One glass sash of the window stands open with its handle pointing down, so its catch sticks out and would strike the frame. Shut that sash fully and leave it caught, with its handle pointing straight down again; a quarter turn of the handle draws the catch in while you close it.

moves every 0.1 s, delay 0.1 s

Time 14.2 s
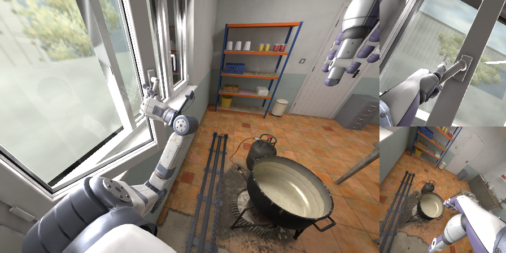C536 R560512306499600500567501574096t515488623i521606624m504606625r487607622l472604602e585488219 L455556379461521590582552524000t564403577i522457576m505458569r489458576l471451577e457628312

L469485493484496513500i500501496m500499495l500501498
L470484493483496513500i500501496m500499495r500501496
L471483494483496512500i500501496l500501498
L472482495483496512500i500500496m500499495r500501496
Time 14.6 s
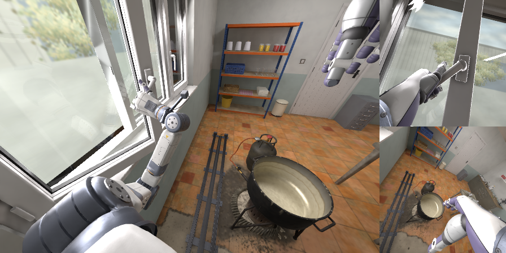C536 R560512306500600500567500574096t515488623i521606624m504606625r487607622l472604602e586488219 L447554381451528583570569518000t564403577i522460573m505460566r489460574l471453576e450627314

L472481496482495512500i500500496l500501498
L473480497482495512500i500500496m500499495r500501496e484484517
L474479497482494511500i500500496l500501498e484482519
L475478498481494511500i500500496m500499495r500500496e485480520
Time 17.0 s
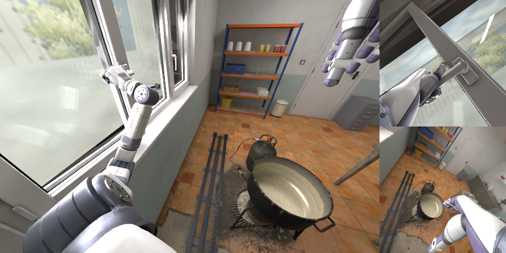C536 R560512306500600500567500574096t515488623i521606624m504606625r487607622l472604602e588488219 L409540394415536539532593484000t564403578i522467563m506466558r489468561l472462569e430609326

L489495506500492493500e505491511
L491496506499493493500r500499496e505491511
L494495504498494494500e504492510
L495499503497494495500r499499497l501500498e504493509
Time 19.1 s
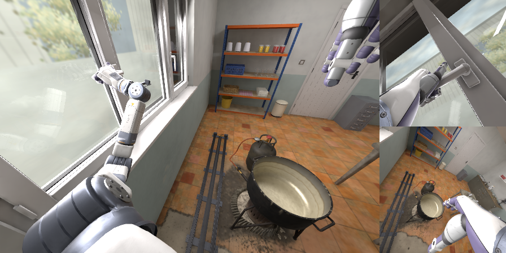C535 R560512307500600500567500574096t515488623i521606624m504606625r487607622l472604602e586488221 L397540400413535535537593496000t565404579i521467562m505464555r488465553l472463561e428607329

L498520513515496489500
L499525516516497490500m500498499r500499497l500500498
L500530520518498490500r500499496
L501531523519498491500m500498500l500500498e512507500
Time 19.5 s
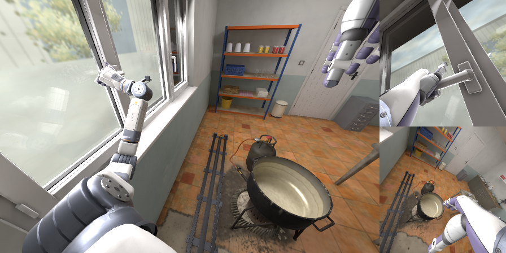C535 R560512307500600501567500574096t515488623i521606624m504606625r487607622l472604602e586489223 L397542403417537541546588515000t565404579i521467561m505463554r488462554l472463559e433608333

L502532525520498492500m500498500r500499496
L503533527520498493500r500499496
L504533529519497493500l500500498
L505532531519497493500m501497501r500499496
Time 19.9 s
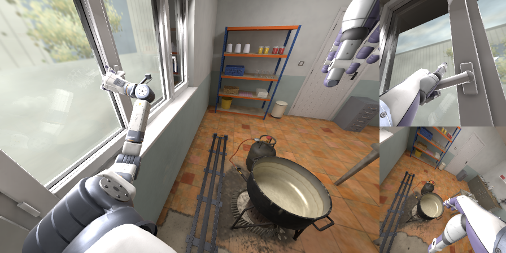C535 R560511307500600501567499574096t515488623i521606624m504606625r487607622l472604602e587489224 L398546407421533551554577534000t564404579i521467561m504462553r488460553l472463557e437609334

L506532533519496492500
L507531535519496492500r500499496l500500499
L508530536518496492500l500500499
L508529537518496493500r500499496
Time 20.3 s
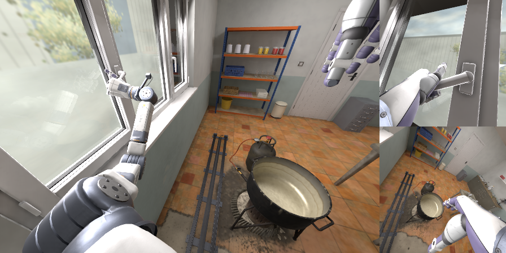C535 R560511307500600501567499574096t515488623i521606624m504606625r487607622l472604602e587489225 L399550411424526560561561551000t563403579i521467561m504462552r488459552l472463555e442610336

L509527539518495492500l500500499
L510526539517494492500
L511524540516495491500r500499497l499500499
L512522540516495491500
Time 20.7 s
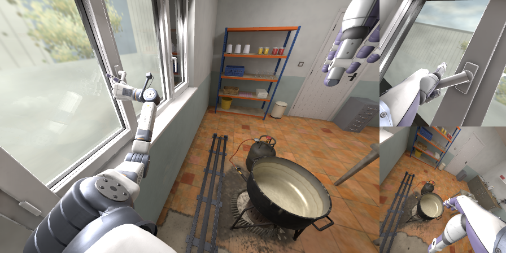C535 R560511307500600501567499574096t515488623i521606624m504606625r487607622l472604602e587489225 L401553416426515566565541564000t562403579i521467561m505462552r488458551l472462555e446608339

L513520541516494491500l500500499
L513518541515494491500
L513516540514494491500l500500499
L514514539513494491500i501498500
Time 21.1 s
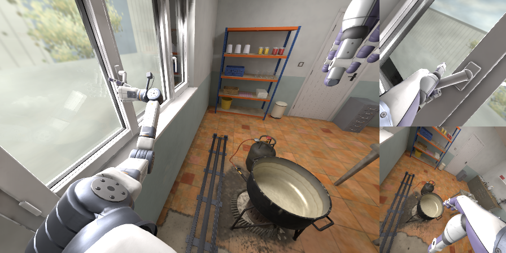C535 R560511307500600501567499574096t515488623i521606624m504606625r487607622l472604602e588489224 L404555422428503570569517570000t561402578i521466561m505462552r488458551l472462554e451605342

L513513538511494491500l500500499
L513512537509494492500
L513511535507494492500l500500499
L512510534505494493500l500500499
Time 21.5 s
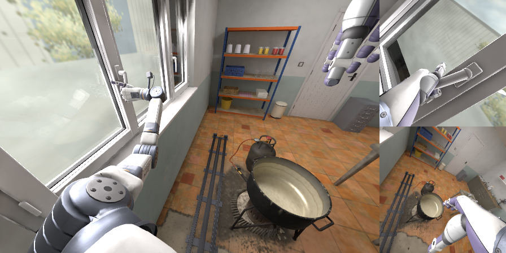C535 R560511307500600501567499574096t515488623i521606624m504606625r487607622l472604602e588489224 L405555426429493570570496571000t561401578i522466561m505461553r488458551l472462554e455601344

L512509532504494493500i500498500
L512509531502494493500l500500499
L512509530500494493500
L511509528499494494500l500500499
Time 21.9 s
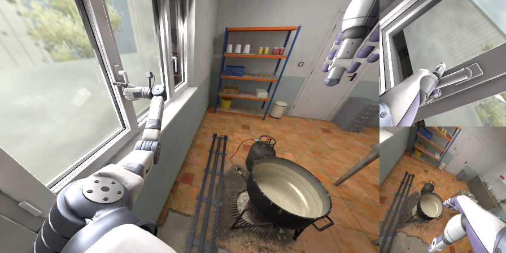C535 R560511307500600501567499574096t515488623i521606624m504606625r487607622l472604602e588489224 L406554429428487569570483570000t561401577i521466561m505461553r488458551l472462553e457598346

L511509527497494495500
L511509526
L511508521492494496500l500500499
L512507515488494498500
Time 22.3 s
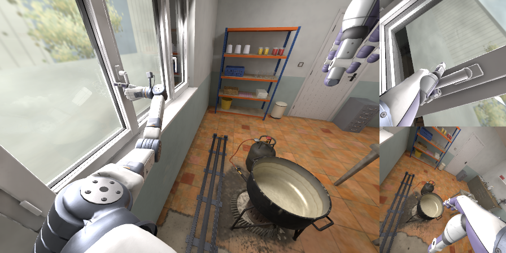C535 R560511307500600501567499574096t515488623i521606624m504606625r487607622l472604602e588489225 L406554430429486568570482569000t561401577i521466561m505461553r488458551l472462553e457597347

L513505510486494499500
L515504505485494499500
L515503505487494498500l499500499
L514503506m500497500
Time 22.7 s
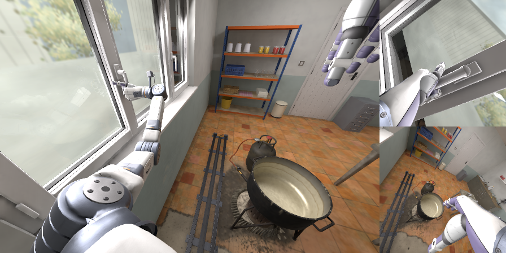C535 R560511307500600500567500574096t515488623i521606624m504606625r487607622l472604602e588489221 L407554426429489569570489570000t559400577i522465562m505462554r488459550l472461552e457600342

hold
Ll500500499
hold
L512506505t504502501i500500498m500499500r500500501l500500501
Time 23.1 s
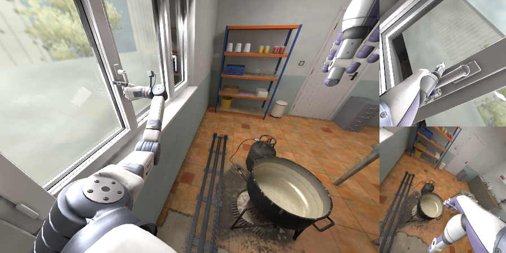C535 R560511307500600500567500574096t515488623i521606624m504606625r487607622l472604602e588489221 L407554426428490568569490572000t559400577i522465562m505462554r488459550l471461552e457599343

L510506502491496497500i500494518m500498521r501501520l500498517
L511506501490496497500t503502501i501474537m500481545r500485544l498482534
L513506502491496498500t500501501i502456539m500455553r499466550l497475533
L512506502493497498500t500502502i502461524r498464534l496471522
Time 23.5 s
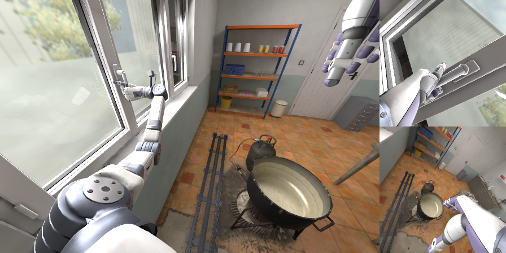C535 R560512307500600500567500574096t515488623i521606624m504606625r487607622l472604602e586489221 L408555425426494567568494573000t563402578i521453590m505455587r489456583l471454578e456599342

L510507501494498499500t501502502i501477508r499477513l498485507
L504506500496499499500t503503502i500492502m500482505r499489503l499493502
L502507500496500500500m500486502r500495501
L502507499t502501500m500488502
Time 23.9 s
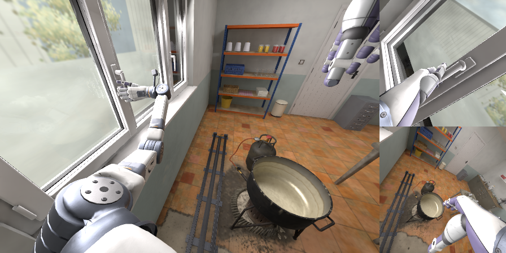C535 R560512307500600500567500574096t515488623i521606624m504606625r487607622l472604602e586488221 L412556425425499566566498575000t564404580i523421605m505419610r487424606l468432591e459598343

L501506498m500490501
L500505496m500495501
L498504493m500499500
L499503490t499500500m500501500
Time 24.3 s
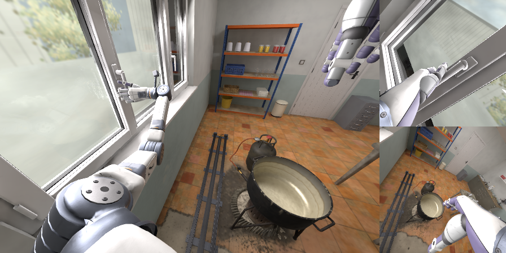C535 R560512307500600500567500574096t515488623i521606624m504606625r487607622l472604602e586488221 L412557424425500566566500575000t565405580i523420605m505409612r487422606l468432591e458600341

L502502487m500502500
L509501483m500504500
L517500479m500505499
L524500475m500504499
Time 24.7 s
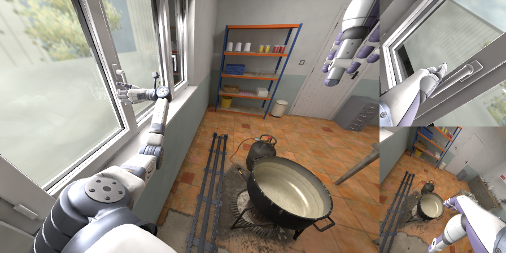C535 R560511307500600500567500574096t515488623i521606624m504606625r487607622l472604602e587488221 L414558418425500566566500575000t564404580i523420605m505412612r487422606l468432591e459605338

L530500472
L534500469m500501500
L536500469e520516486
L534500470e526515485
